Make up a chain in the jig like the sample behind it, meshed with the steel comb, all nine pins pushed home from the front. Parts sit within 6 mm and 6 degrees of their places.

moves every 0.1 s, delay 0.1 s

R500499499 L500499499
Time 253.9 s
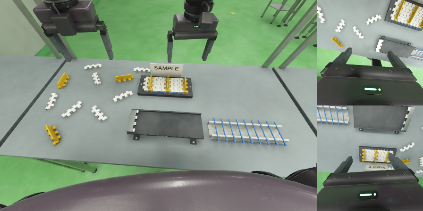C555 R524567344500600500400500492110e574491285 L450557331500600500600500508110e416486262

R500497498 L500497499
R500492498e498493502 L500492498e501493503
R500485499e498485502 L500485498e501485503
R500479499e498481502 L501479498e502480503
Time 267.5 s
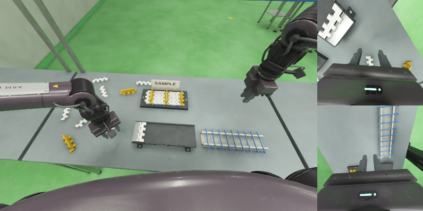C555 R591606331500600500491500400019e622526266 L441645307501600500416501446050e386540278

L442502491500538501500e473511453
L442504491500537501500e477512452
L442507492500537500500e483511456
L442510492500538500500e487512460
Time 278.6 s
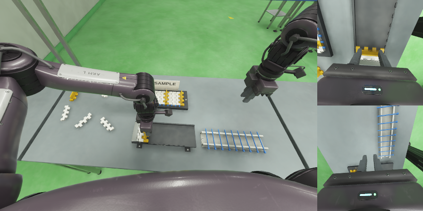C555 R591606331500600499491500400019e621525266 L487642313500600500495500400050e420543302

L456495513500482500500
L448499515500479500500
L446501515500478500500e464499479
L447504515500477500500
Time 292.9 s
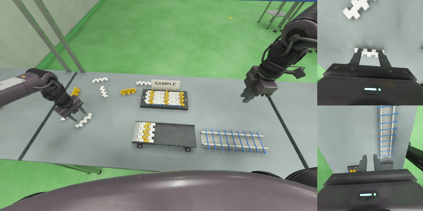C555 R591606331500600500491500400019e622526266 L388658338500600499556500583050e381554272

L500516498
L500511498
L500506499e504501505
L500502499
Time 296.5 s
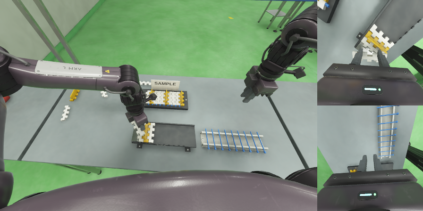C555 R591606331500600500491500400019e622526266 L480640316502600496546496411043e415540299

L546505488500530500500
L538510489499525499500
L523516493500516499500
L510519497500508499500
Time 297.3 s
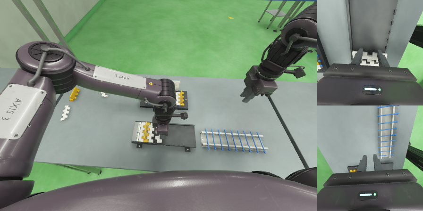C555 R591606331500600500491500400019e622526266 L504650310500600494493494400043e439546305

hold
hold
hold
hold
L498499499
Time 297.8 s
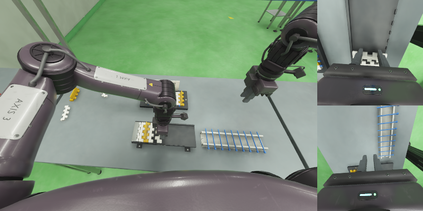C555 R591606331500600500491500400019e622526266 L504650310500600495493495400043e439546305

L498499499
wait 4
L499499499
hold
hold
L498501500
L497502501e503498500
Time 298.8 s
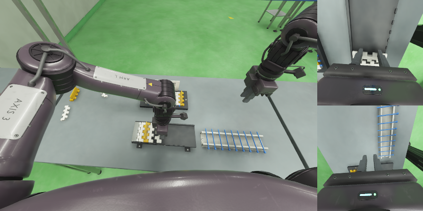C555 R591606331500600500491500400019e622526266 L504650310500600495493495400043e439546305

L497503501
L498504501
L498504500502499500500
L498503500504499500500
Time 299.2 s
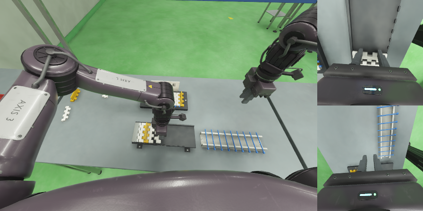C555 R591608331500600499491499400019e622527266 L503653311500600495493495400043e439547306

L497503500504500500500
L496502500
L493500500501500500500
L492499500
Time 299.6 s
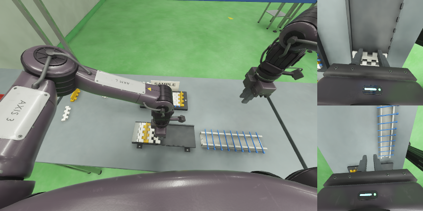C555 R591608331500600500491500400019e622527266 L502655311500600499493499400043e439548306

L493499500
L494499500
hold
hold
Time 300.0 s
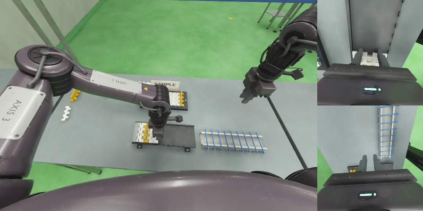C555 R591608331500600500491500400019e622527266 L500655312500600500494500400043e436547305

hold
L499500500500500500510
L499500500500500500506
hold
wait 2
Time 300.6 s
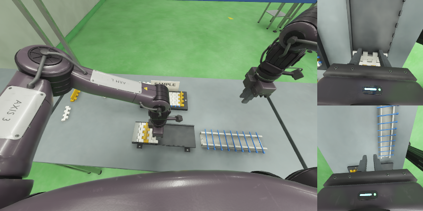C555 R591608331500600500491500400019e622527266 L499655312500600499494499400049e436547305

hold
L500496498
L500492498
L497485498
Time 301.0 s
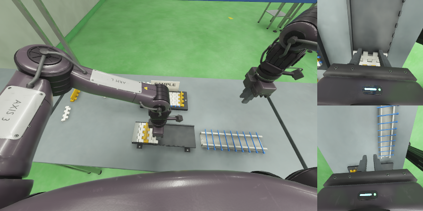C555 R591608331500600500491500400019e622527266 L500654312500600499494499400049e436547305

L493476498500499500500
L482475498500498500500
L466484497500496500500
L452492496500495500500e458490489
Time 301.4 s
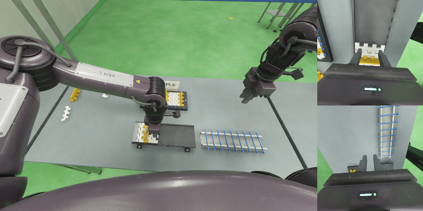C555 R591608331500600500491500400019e621527266 L494645311500600500496500400049e430542304

L444497495500494500500e453492484
L441499493500494500500e451495479
L442500491500494500500e450496474
L443500490500494500500e453497470
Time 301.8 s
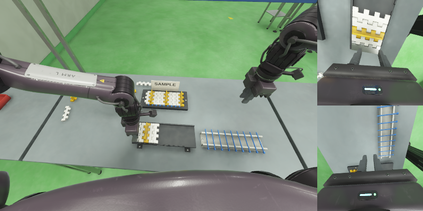C555 R591608331500600500491500400019e622527266 L470643309500600500505500400049e410538297

L443500488500494500500e455498465
L444499487500494500500e455503459
L444500486500494500500e458512454
L444500485500493501500e463511451
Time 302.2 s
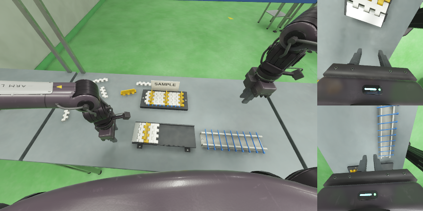C555 R591608331500600500491500400019e622527266 L445644304500600500514500401049e388538280

L444500484500493501500e467510446
L446499483500494500500e473515443
L446500481500494500500e478517439
L446500480500493501500e486514441
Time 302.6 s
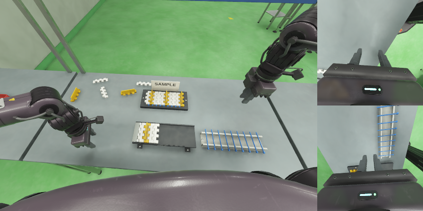C555 R591608331500600500491500400019e622527266 L421644297500600500524500403049e372544255

L447500478500493501500
L449500477500494500500
L449499476500494500500
L449499475500494501500e505507456
